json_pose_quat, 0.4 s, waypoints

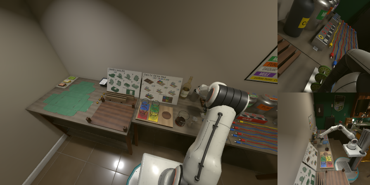R 676 -333 76, 0 -4 -100, 0 -100 4, 0, tips 21 55 177, 23 77 178, 9 62 105, -14 57 93, -30 55 84. Base. Camera 23 175 817, 70 17 -69, 24 -97 0
{"arm": {"position": [0.676, -0.333, 0.076], "rotation": [0.019, 1.000, -0.002, 0.000], "gripper": 0.000, "thumb": [0.021, 0.055, 0.177], "index": [0.023, 0.077, 0.178], "middle": [0.009, 0.062, 0.105], "ring": [-0.014, 0.057, 0.093], "little": [-0.030, 0.055, 0.084]}, "base": [0.000, 0.000, 0.000]}

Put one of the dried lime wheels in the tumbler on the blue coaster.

{"arm": {"position": [0.676, -0.301, 0.144], "rotation": [0.019, 1.000, -0.002, -0.001], "thumb": [0.023, 0.068, 0.173], "index": [0.026, 0.065, 0.173], "middle": [0.009, 0.061, 0.096], "ring": [-0.014, 0.057, 0.086], "little": [-0.029, 0.057, 0.078]}}
